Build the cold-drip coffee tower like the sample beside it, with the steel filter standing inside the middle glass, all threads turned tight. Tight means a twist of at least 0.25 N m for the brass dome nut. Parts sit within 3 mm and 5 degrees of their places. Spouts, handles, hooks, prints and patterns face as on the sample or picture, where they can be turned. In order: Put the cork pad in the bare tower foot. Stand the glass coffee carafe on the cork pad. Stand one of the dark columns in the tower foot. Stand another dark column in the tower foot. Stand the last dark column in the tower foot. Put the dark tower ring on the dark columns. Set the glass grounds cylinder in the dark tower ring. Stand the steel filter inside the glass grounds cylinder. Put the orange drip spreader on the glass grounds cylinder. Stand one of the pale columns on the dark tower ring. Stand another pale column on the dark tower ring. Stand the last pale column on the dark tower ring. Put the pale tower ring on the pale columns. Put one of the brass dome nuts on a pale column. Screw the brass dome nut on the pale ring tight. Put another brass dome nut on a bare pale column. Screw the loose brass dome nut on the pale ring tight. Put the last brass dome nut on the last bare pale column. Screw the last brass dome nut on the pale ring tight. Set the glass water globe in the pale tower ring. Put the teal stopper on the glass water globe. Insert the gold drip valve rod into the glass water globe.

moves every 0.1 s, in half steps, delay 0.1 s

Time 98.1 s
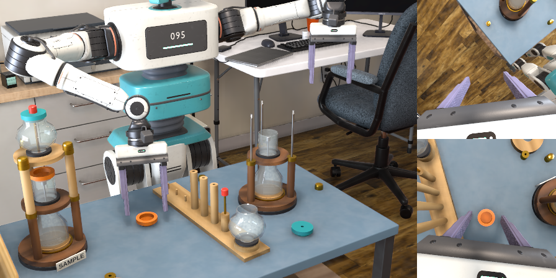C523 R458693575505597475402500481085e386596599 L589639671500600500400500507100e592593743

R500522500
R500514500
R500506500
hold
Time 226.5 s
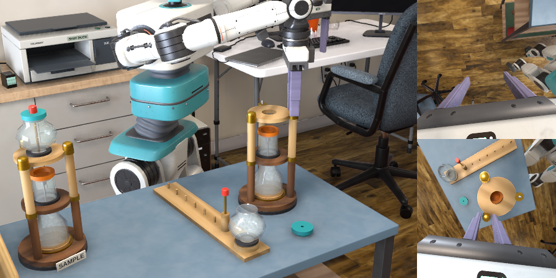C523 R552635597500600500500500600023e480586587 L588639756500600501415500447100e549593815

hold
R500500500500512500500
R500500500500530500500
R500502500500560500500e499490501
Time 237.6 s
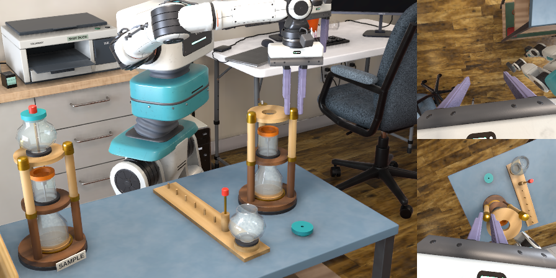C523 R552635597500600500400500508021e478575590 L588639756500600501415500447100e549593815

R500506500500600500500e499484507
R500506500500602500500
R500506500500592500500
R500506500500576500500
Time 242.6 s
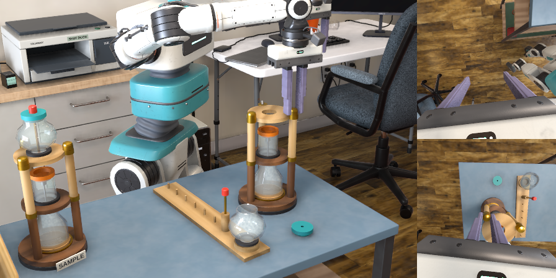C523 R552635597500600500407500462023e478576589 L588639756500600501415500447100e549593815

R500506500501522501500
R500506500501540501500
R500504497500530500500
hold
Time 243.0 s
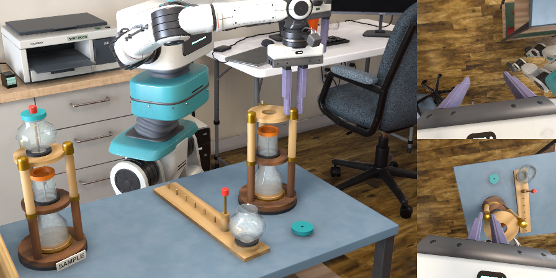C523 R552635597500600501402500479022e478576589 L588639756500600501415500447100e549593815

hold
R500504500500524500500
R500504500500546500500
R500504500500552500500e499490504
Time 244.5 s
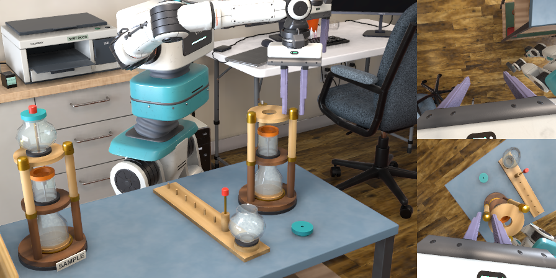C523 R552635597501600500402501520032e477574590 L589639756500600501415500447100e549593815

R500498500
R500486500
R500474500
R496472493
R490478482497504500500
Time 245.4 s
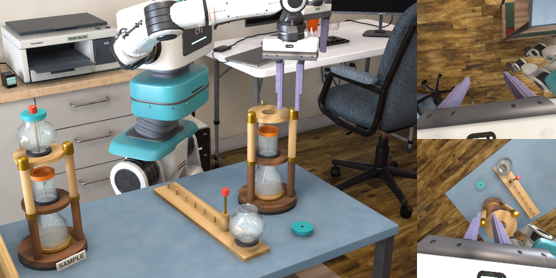C523 R547630588500600497404501527032e473573588 L589639756500600501415500447100e549593815

R437522416489522506500
R434524419489522506518e454508481
R431526422489522506500
R429526424487522507500
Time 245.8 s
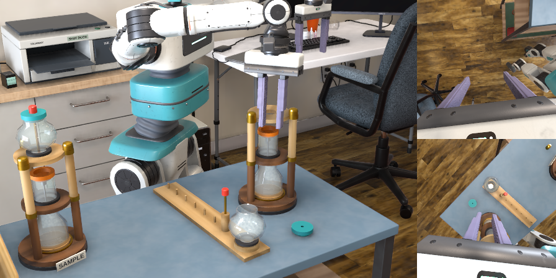C523 R533635570495599488409501542032e462575583 L589639756500600501415500447100e549593815

R427526426489522508500
R427526429489522508500
R423530433489522508500
R421530437489522508500
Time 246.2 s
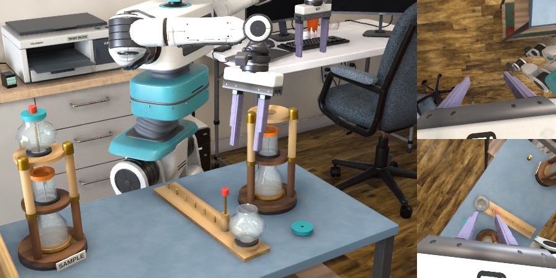C523 R517641553488597481418500557050e452579580 L589639756500600501415500447100e549593815

R420530438489520508500
R419530440490520510500
R416530443490522510500
R416532445491522511500
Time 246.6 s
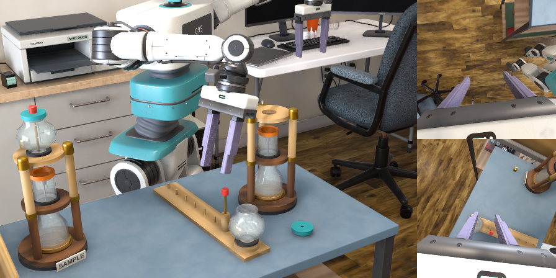C523 R500647539478595476428501569050e442585577 L588639756500600501415500447100e549593815

R416534448493522510500e466538494
R413534451491522511500
R410534454491522511500
R411534458491520511500
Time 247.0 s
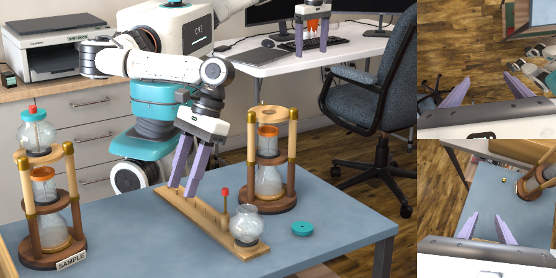C523 R480655528467591476441500581050e435592576 L589639756500600501415500447100e549593815

R410538460491520511500
R410538462494520511500
R408538467494522511500e476532501
R408540469494520511500
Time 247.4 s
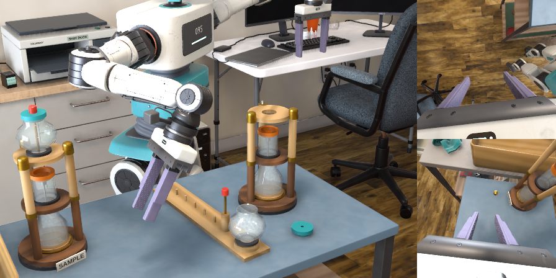C523 R460663519456587477454500589050e429598576 L588639756500600501415500447100e549593815

R407544474494520511500
R410546477494518511500
R411548481497518511500
R414552484497518511500
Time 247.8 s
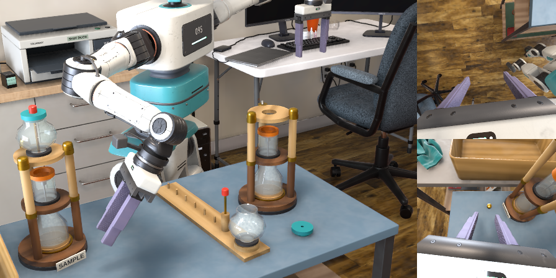C523 R440673513445582482469500595050e424603577 L588639756500600501415500447100e549593815

R427558488497514508500
R439560492497510506500e507522499 Le500498500
R463550497499508504500
R487536498
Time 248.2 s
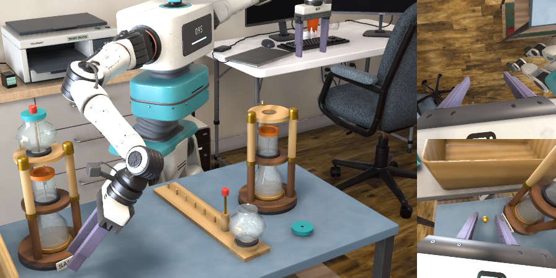C523 R423685510438577487480500598050e425607576 L588639756500600501415500447100e549593815

R500518500
hold
hold
hold
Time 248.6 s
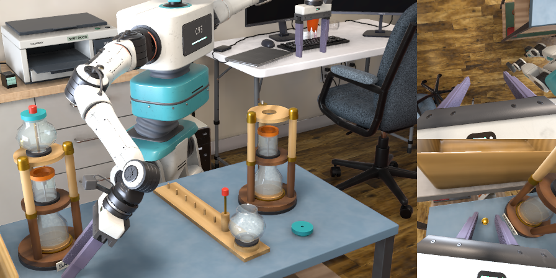C523 R421690510437577488482500598050e427608576 L589639756500600501415500447100e549593815

R501508499
R500518500
R500526500
R500528500
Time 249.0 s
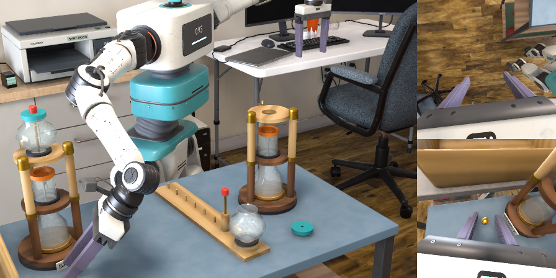C523 R421692510437577488482500598050e428609576 L589639756500600501415500447100e549593815

R501524499
R500518500
hold
R500502500
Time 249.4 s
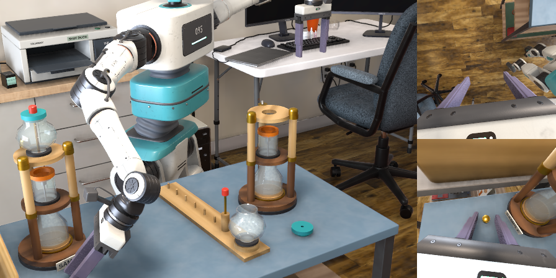C523 R421697510437577488482500598050e431610576 L589639756500600501415500447100e549593815

R500500500500500500464
hold
hold
hold
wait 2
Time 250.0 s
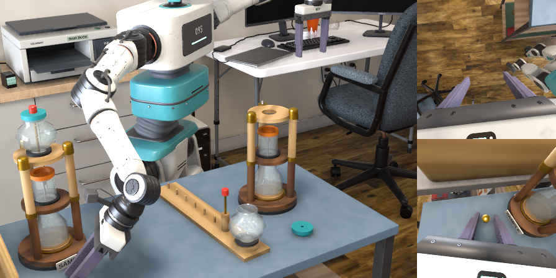C523 R421698510437577488482500598031e431611575 L588639756500600501415500447100e549593815

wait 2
R500498500
R500484500
R503468500
R521448499500494500500
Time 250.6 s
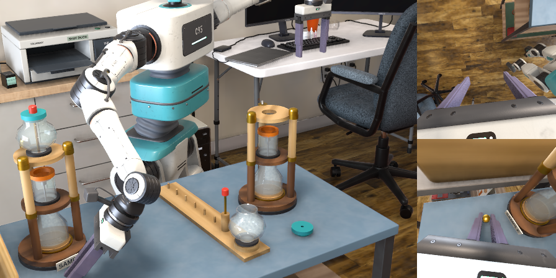C523 R421696510437577488482500598021e430610576 L589639756500600501415500447100e549593815

R545432498500490500500
R568430501500484500500
R583436502501480501500
R590442507500476503500
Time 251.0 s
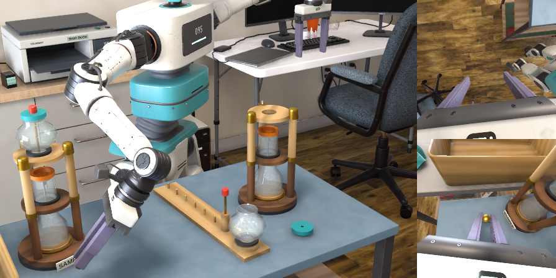C523 R430683510439577483474500597021e427607576 L588639756500600501415500447100e549593815

R595446511499474501500
R596450515500472500500
R596452521501472501500
R596454524500472500500
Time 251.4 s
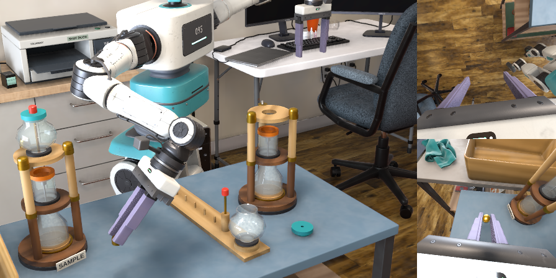C523 R451671512443577471455500589021e431604575 L588639756500600501415500447100e549593815

R594454528500470500500
R593454535501470499500
R592456539501470499500
R592458545500468500500e528478500
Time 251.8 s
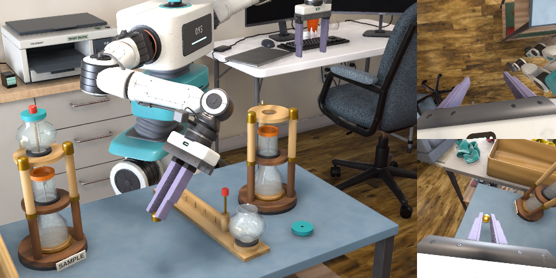C523 R472660518451577459436500577021e436601575 L588639756500600501415500447100e549593815

R590458549500466500500e531478500
R584458555501466501500e530478502
R581460557501466501500
R579460563500466500500
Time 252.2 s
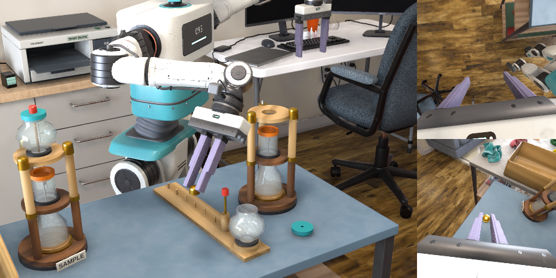C523 R492651529463577448418500558021e443596575 L589639756500600501415500447100e549593815

R576460569501466499500
R573462574501466499500
R569464578500466500500
R563464581500466500500e531464512
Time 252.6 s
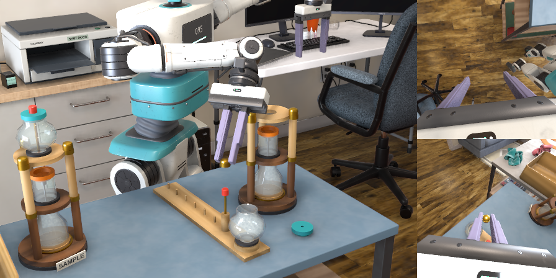C523 R509642544478577440406500534021e449592576 L588639756500600501415500447100e549593815

R559464585501466501500e528444517
R553466591501468501500e528444520
R549468595501468499500e528448523
R543470595501468499500e524450524
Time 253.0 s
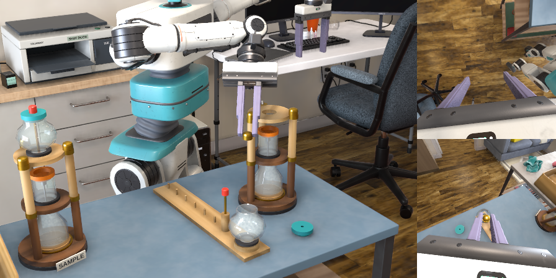C523 R522634563494576436400500509021e456582579 L588639756500600501415500447100e549593815

R537470598503468500500e524454524
R532474601501468501500e527450530
R529474604500468500500e528452534
R523476606500470500500e529462533
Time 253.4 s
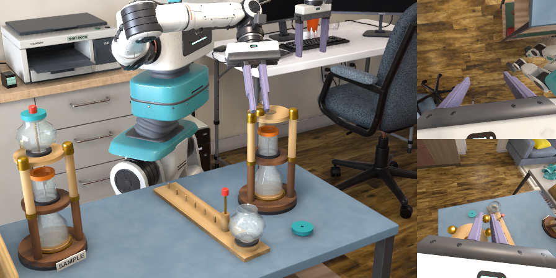C523 R531627585510577436401500484021e462571585 L589638756500600501415500447100e549593815

R517480606503472500500e531470531
R509486598503476500500e529472530
R505492585500478500500
R502508557500486500500
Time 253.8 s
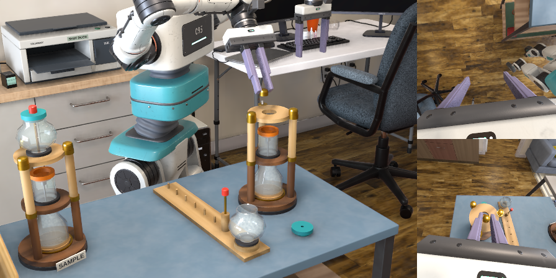C523 R534623608524577440407500463021e469563593 L589639756500600501415500447100e549593815

R501524530501494501500
R501532510
R500530500
R499520499
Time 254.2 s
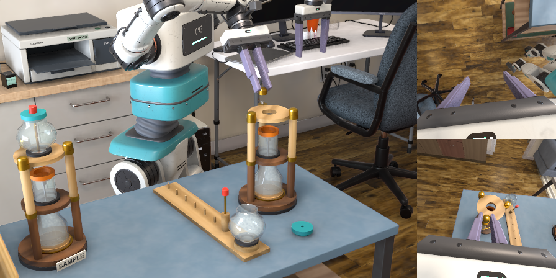C523 R535627617527577442410500457021e474562595 L589639756500600501415500447100e549593815

R500506500501500499500
hold
hold
hold
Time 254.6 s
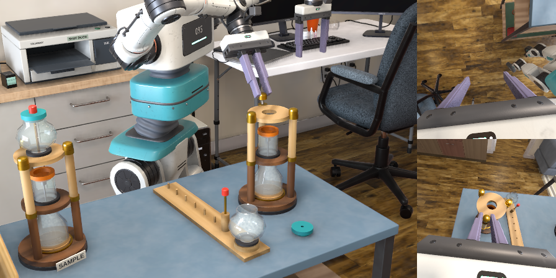C523 R535629617528577442410500457021e474564595 L588639756500600501415500447100e549593815

R501504499
R501508499
R500512500
R500512500
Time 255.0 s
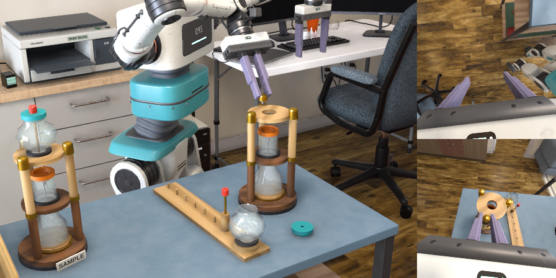C523 R535631616528577442410500457021e474564595 L589639756500600501415500447100e549593815

R500510500
R500506500
hold
hold
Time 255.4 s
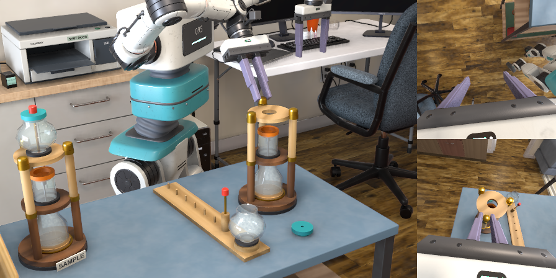C523 R535632617528577442410500457021e475565594 L588639756500600501415500447100e549593815

R501502499500500500511
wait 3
R500500500
hold
R499500501501498501500
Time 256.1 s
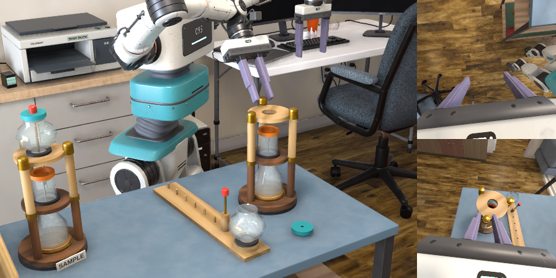C523 R535633616528577442410500457032e475565594 L588639756500600501415500447100e549593815

R500500500507496504500
R500500500514494506500
R500502500520490509500
R499504501524488513500
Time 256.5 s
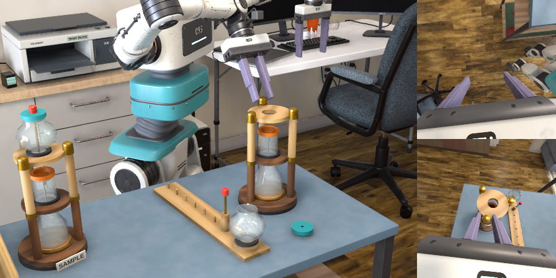C523 R535633617527582449411500453032e472566592 L589639756500600501415500447100e549593815

R499504501527486516500
R500504503528486517500
R500504503527486519500
R500504503527486519500
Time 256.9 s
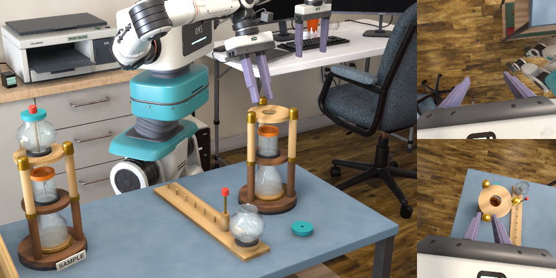C523 R535633617520593470417500445032e466571587 L588639756500600501415500447100e549593815

R499504501528486520500
R499504501525486520500
R499504501522488517500
R500504503518490516500e508506500
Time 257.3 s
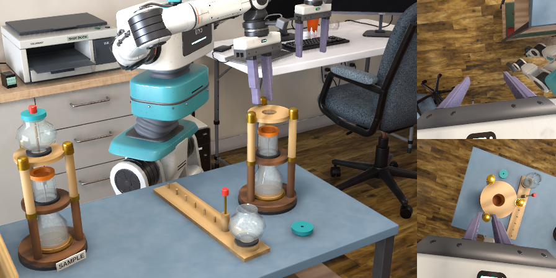C523 R534634617507599491423500436032e466576584 L588639756500600501415500447100e549593815

R499502501514492511500
R499500501507488507500
R500500500503478503500
R500500500500454500500
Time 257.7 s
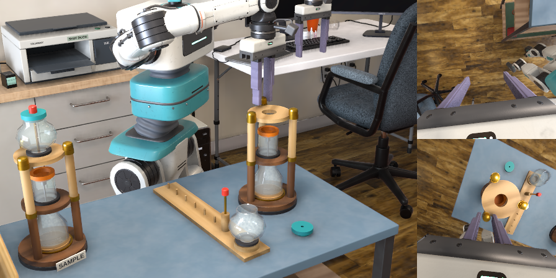C523 R534634618500600500430500429032e467577584 L588639756500600501415500447100e549593815

R500500500499420499500
R500500500499400499500
R500502500500394500500e504510499
R500502500500392500500
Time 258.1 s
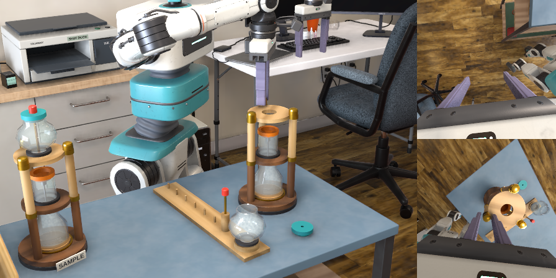C523 R534635618500600500484500401032e468580583 L588639756500600501415500447100e549593815

R500500500500392500500
R499500499500394500500
R500500500500394500500e504508499
R500500500500392500500
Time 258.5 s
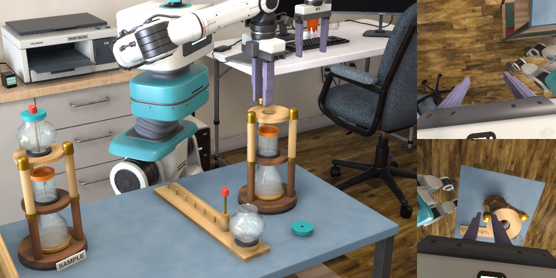C523 R534635618500600500561500421032e469583583 L589639756500600501415500447100e549593815

R500500500500392500500
R500500500500394500500
R500500500500394500500e504508499
R500500500500392500500
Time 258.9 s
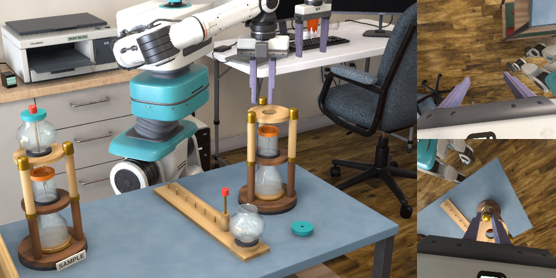C523 R534635618500600500600500491032e470586582 L589639756500600501415500447100e549593815

R500500500500392500500
R500500500500394500500
R500500500500394500500e503504500
R500500500500392500500e496488501
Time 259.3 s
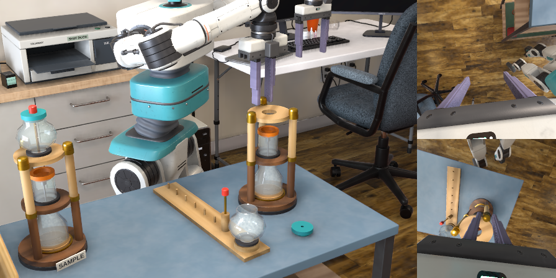C523 R534635618500600501575500566032e471588582 L589639756500600501415500447100e549593815

R500500500499392499500
R500500500499402499500
R500500500500420500500e503504500
R500500500500448500500
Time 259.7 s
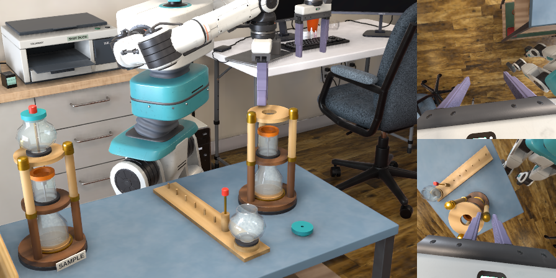C523 R534635618500600500508500600032e471588582 L588639756500600501415500447100e549593815

R500500500500476500500
hold
hold
R500500500500502500468
hold
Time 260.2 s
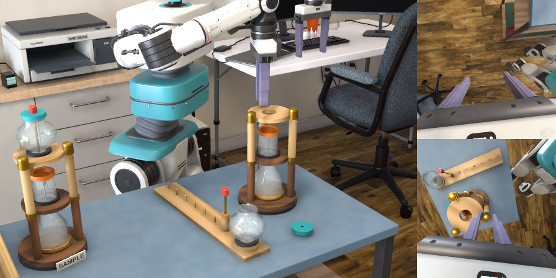C523 R534635618500600500491500600032e471588582 L589639756500600501415500447100e549593815

hold
hold
hold
hold
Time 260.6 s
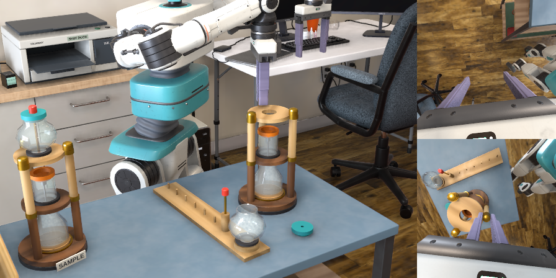C523 R534635618500600500491500600023e471588582 L588639756500600501415500447100e549593815

R500500500500506500500
R500500500500520500500
R500500500500546500500
R500502500500578500500
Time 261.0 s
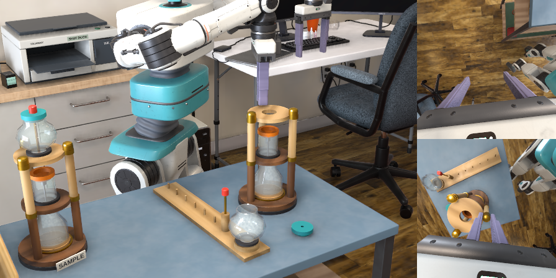C523 R534635618500600500498500600023e471588582 L588639756500600501415500447100e549593815

R500502500500598500500e497488503
R500502500500604500500
R500502500500606500500
R500502500500606500500e493486501
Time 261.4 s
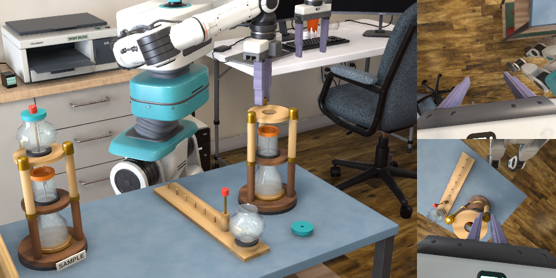C523 R534635618500600500562500579023e470586582 L588639756500600501415500447100e549593815

R500502500500606500500
R500502500500606500500
R500502500500604500500
R500502500500604500500e494486503
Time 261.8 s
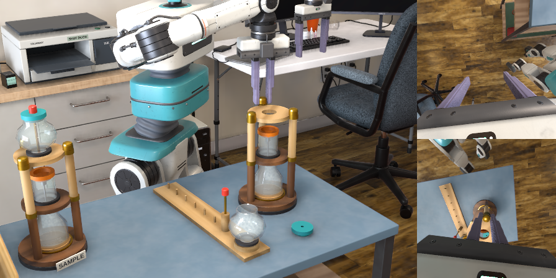C523 R534635618500600500600500510023e470583583 L589639756500600501415500447100e549593815

R500502500500606500500
R500502500500606500500
R500502500500606500500
R500502500500606500500e496484504
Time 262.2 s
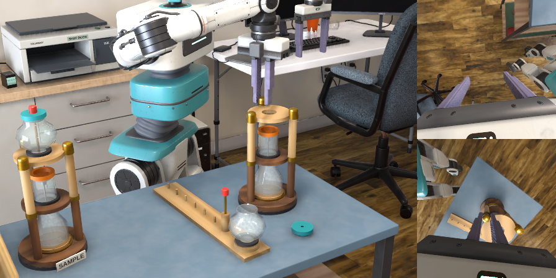C523 R534635618500600500576500435023e469581583 L588639756500600501415500447100e549593815

R500502500500606500500
R500502500500604500500
R500502500500604500500
R500502500500606500500e490482504
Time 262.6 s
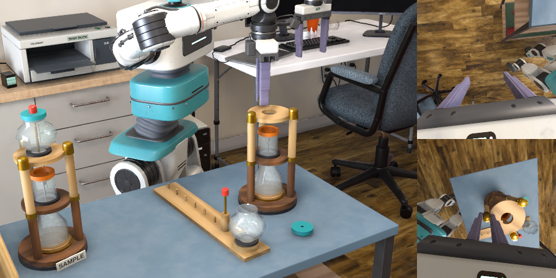C523 R534635618500600500506500400023e468578584 L588639756500600501415500447100e549593815

R500502500500606500500
R500502500500606500500
R500502500500606500500
R500502500500604500500e496482507
